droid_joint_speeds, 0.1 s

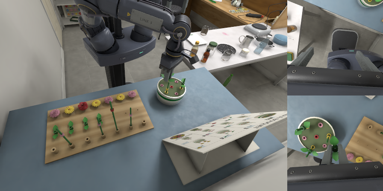R joints -1 52 35 70 -46 79 27, 558 -68 201, 0 0 -100, 24 -97 0, 14. L joints -32 -8 -6 110 -19 87 28, 296 193 351, 0 0 -100, 0 -100 0, 110. Torso joints 575. Camera 863 -456 632, -49 41 -76, 59 81 6

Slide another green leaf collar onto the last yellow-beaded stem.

[-0.10, 0.10, -0.04, 0.00, -0.02, -0.07, 0.11, 1.00, 0.00, 0.00, 0.00, 0.00, 0.00, 0.00, 0.00, 0.00, 0.000]
